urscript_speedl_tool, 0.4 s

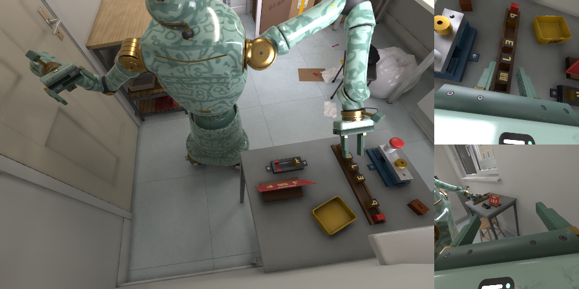R -496 433 487, 81 7 -59, -59 -6 -81, 110. L 417 666 329, 8 69 -72, -99 -2 -13, 42. Base. Camera 732, -8 86 50, 100 9 0

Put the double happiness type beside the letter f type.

speedl(in_tool([0.000, 0.000, 0.000, 0.00, 0.00, 0.00]), a=5) # right
rq_move(0) # right
speedl(in_tool([-0.038, -0.003, 0.044, 0.00, 0.00, 0.00]), a=5) # left
rq_move(157) # left
set_base([0.000, 0.000, 0.000])
